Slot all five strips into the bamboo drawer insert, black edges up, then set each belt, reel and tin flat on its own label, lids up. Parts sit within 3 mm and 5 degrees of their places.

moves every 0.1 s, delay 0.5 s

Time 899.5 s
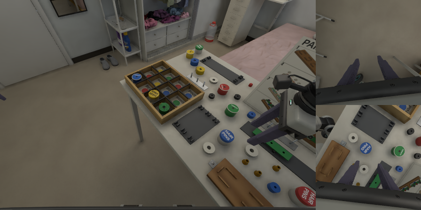C552 R580606301486599509552500585062e636538240 L343607333500600500543500590062e371532264 E500552

R547500471500506499500
R547501471500506500500
R547501470499506500500
R547501470499506499500e486496473
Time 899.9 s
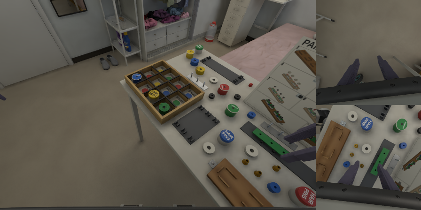C552 R600606288487599509559500581062e637531215 L343607333500600500543500590062e371532264 E500552

R546501470499506499500e488499479
R546500471499506499500e490498484
R547500471499506499500e492498488
R547501470499506499500e494500491
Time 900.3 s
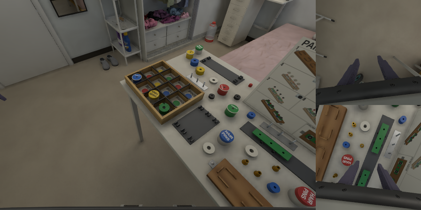C552 R621607275488599511566500575062e631527195 L343608333500600500543500590062e371533264 E500552

R547501473500506499500e497502495
R550501481500505499500e504504505
R552500493499504499500e512505518
R549500511499503499500e519508531
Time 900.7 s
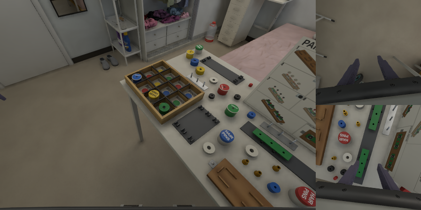C552 R641606262489599511573500568062e625525185 L343607333500600500543500590062e371532264 E500552

R546500526
R542500537500501499500
R539501541
R535501539
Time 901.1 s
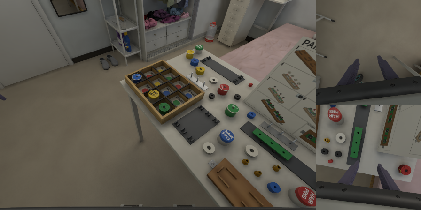C552 R663607252491599512578500562062e624526184 L343607333500600500543500590062e371532264 E500552

R530500534
R523500526
R515500519
R507500510
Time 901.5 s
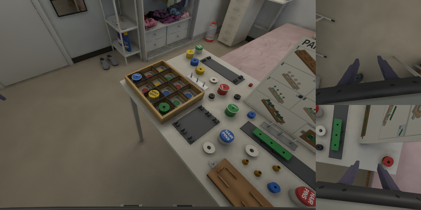C552 R683607263491599512580501560062e633530201 L343607333500600500543500590062e371532264 E500552

R502500504
R501500501
hold
R500502501
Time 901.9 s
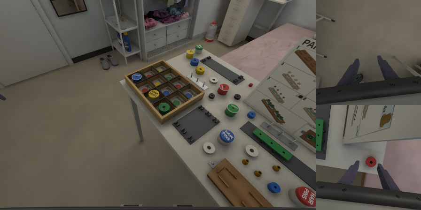C552 R694607275491599511580501560062e638535225 L343607333500600500543500590062e371532264 E500552

R500509500
R500518500
R501527500
R501532500
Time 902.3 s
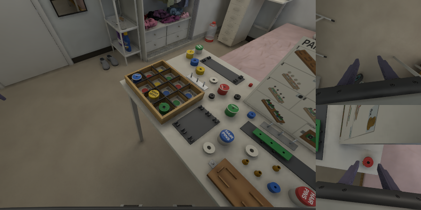C552 R696607277492599511580500560062e638536229 L343607333500600500543500590062e371532264 E500552

R500528501
R500519501
R500509500
hold
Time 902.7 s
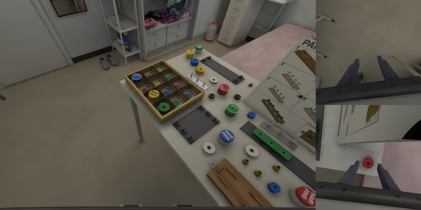C552 R696612277492599511580500560062e638536230 L343607333500600500543500590062e371532264 E500552

hold
hold
R500500500500500500480
hold
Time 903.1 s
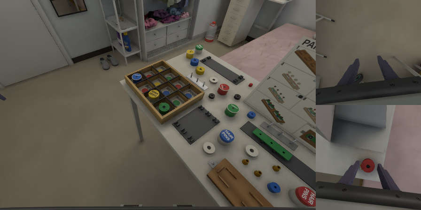C552 R696623277492599511580500560062e637539234 L343607333500600500543500590062e371532264 E500552

hold
hold
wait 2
R500499500500500500494
R500490500
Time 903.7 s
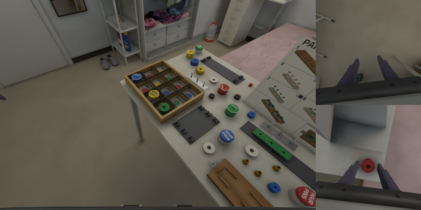C552 R696623277492599511580500560052e637539234 L343607333500600500543500590062e371532264 E500552

R500479500
R499465500
R497458497
R488468486
R477483476e498489449
R469494468
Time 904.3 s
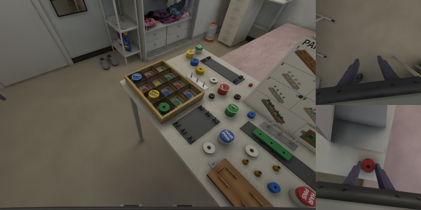C552 R696621277492599511580500560046e637539233 L343607333500600500543500590062e371532264 E500552

R463500463
R460503461
R458503463e479492449
R454503473499498501500
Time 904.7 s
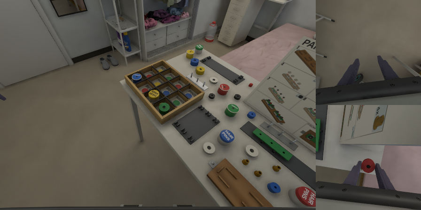C552 R694606275492599511580500560046e638534224 L343607333500600500543500590062e371532264 E500552

R450502489499497501500
R449502507500497502500
R452501522500496502500e499498499
R455501531500495501500e506503509
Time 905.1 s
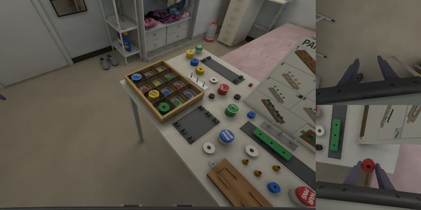C552 R679605260493599511580499560046e632529198 L343607333500600500543500590062e371532264 E500552

R457501535500495501500
R458500536500496501500
R457500535500496501500
R458500535500496501500
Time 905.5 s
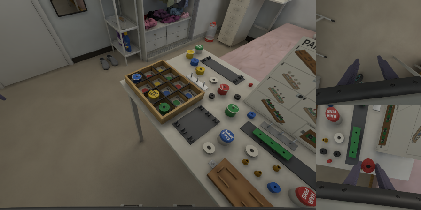C552 R658606254493599511578499563046e624525184 L343607333500600500543500590062e371532264 E500552

R458500535501495501500e513508530
R458501535501495500500e513512534
R459500535500496500500
R459500535500496501500
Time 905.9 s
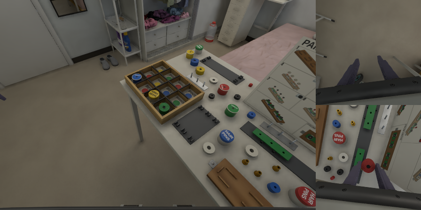C552 R639606269491599510573500568046e628526190 L343607333500600500543500590062e371532264 E500552

R458500535500495501500
R458500535501495500500
R459500535501496500500
R459500535500496500500
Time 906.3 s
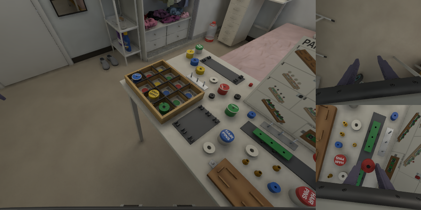C552 R621606284491599509568500573046e634529204 L343607333500600500543500590062e371532264 E500552

R459500535500496500500
R459500535501496500500
R458499535501495501500
R458499535501495500500e480507550
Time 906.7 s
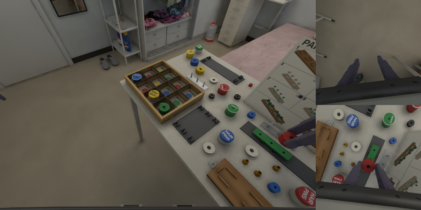C552 R602606300490599508563500577046e638534224 L343607333500600500543500590062e371532264 E500552

R459500535501496500500e476505548
R459500535501496500500e472506546
R459500535500496500500e469503544
R459500535500496500500e466503541
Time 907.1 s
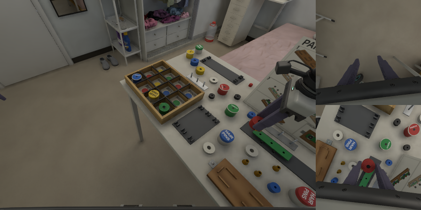C552 R584606315489599508559500581046e634541248 L343607333500600500543500590062e371532264 E500552

R458499535501495501500e464502537
R458500535501495501500
R459500535501496500500
R459500535501496500500
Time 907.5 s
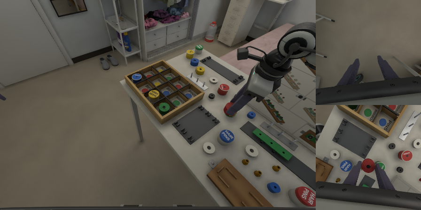C552 R566606330489599507553500585046e624544270 L343607333500600500543500590062e371532264 E500552

R459500535502496500500
R461500533502496500500
R465500530501496500500
R473499524501497500500
